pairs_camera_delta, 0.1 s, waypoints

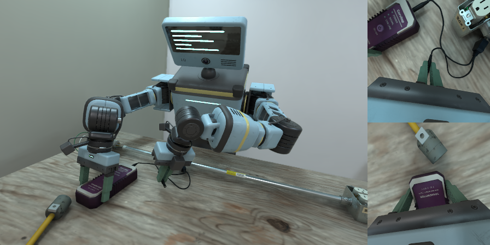R -253 195 553, -16 98 9, -89 -19 41, 78. L -66 169 603, -38 81 45, 86 13 49, 8. Base. Camera 379, 7 -96 -27

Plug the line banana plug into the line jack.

R: position x=+0 y=+0 z=+0 rotation rx=+0.6 ry=+0.2 rz=-0.1 grip=-10 | L: position x=-13 y=-7 z=+19 rotation rx=-3.8 ry=+13.4 rz=+10.4 grip=-8 | base forward=-1 left=+0 turn_left=+0.0
